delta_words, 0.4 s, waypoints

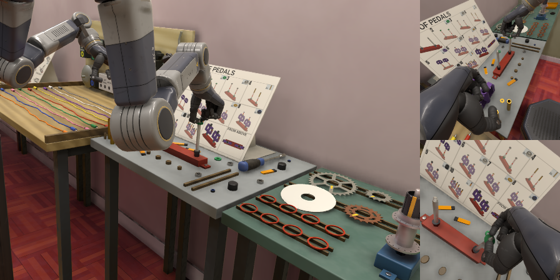R -8 266 992, -13 99 10, 60 0 80, 3, tips 17 34 106, 18 60 107, 6 44 74, -10 40 66, -21 39 60. L -322 202 1154, 4 88 -47, -100 0 -9, 18, tips 17 -24 106, 17 -70 108, 6 -43 75, -10 -40 66, -21 -39 60. Base. Camera 390, 3 30 95, 100 -9 0

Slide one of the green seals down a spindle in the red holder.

R down 43 tipaway 6 tipleft 8 open 2t500499501i499501501m500500501r500500500l500500500 L right 0 open 1t500500500i500500500m500500500r500500500l500500500 B500500500
